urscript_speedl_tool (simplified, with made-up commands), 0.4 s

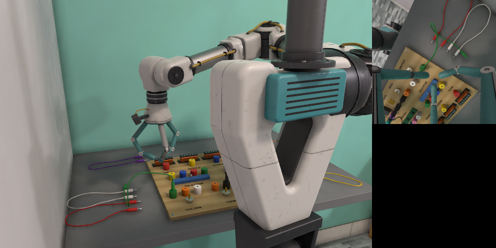R -84 408 828, 0 100 0, -34 0 94, 25, tips 0 -19 168, 16 9 168, -16 9 168. Base. Camera 516, 0 31 95, 100 1 0

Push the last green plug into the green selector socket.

speedl(in_tool([0.154, 0.152, 0.043, 0.00, -0.01, 0.36]), a=5)
rq_move(219)
set_thumb([0.000, 0.000, 0.000])
set_index([0.000, 0.000, 0.000])
set_middle([0.000, 0.000, 0.000])
set_base([0.000, 0.000, 0.000])
